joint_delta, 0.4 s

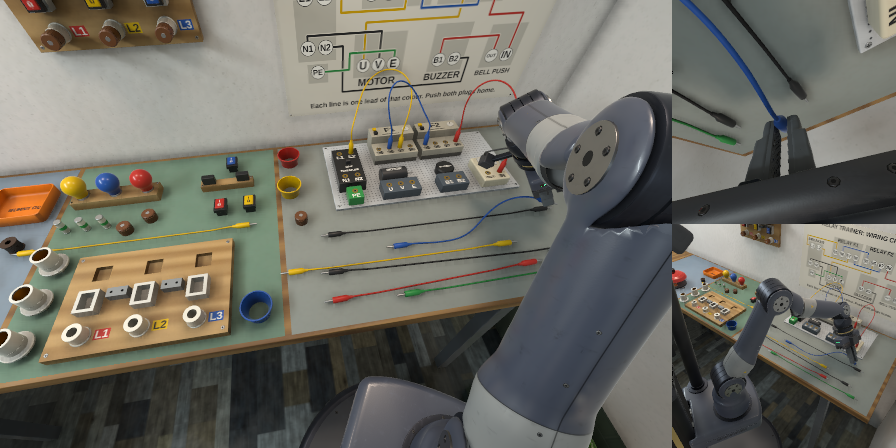R joints -4 36 75 -38 68 -84, 583 -90 66, 14 -56 -81, 97 22 1, 10. Torso joints 327. Base. Head 20 52. Camera 12 179 545, 58 21 -79, 34 -94 0

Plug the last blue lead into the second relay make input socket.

R519532377684631549490 B500500500
